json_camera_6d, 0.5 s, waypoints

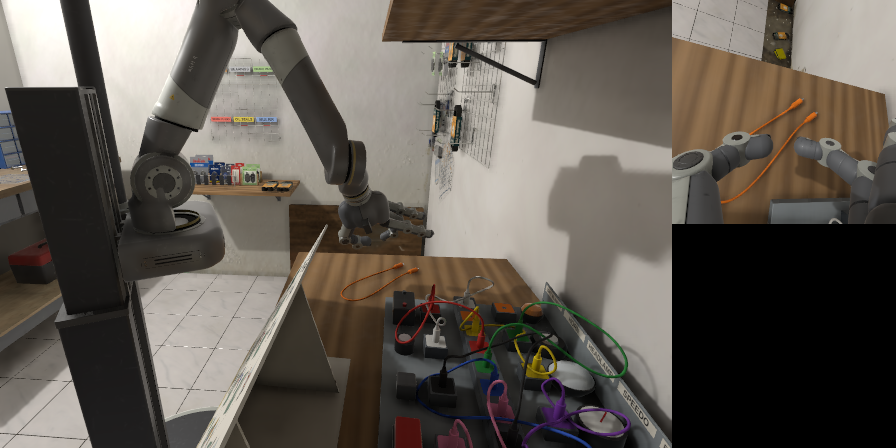R 101 42 954, 31 58 75, 94 -28 -17, 22, tips 0 -24 158, 30 122 160, 0 21 160, -30 125 157. Base. Camera 1336, 0 -94 -34
{"arm": {"position": [0.101, 0.042, 0.954], "rotation": [-0.117, -0.762, 0.637, 0.945, -0.283, -0.166], "gripper": 0.022, "thumb": [0.000, -0.024, 0.158], "index": [0.030, 0.122, 0.160], "middle": [0.000, 0.021, 0.160], "ring": [-0.030, 0.125, 0.157]}, "base": [0.000, 0.000, 0.000]}

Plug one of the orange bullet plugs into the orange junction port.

{"arm": {"position": [0.146, 0.037, 1.003], "rotation": [0.173, -0.944, 0.279, 0.779, -0.043, -0.625], "gripper": 0.022, "thumb": [0.000, -0.024, 0.158], "index": [0.030, 0.124, 0.157], "middle": [0.000, 0.022, 0.160], "ring": [-0.030, 0.124, 0.156]}, "base": [0.000, 0.000, 0.000]}
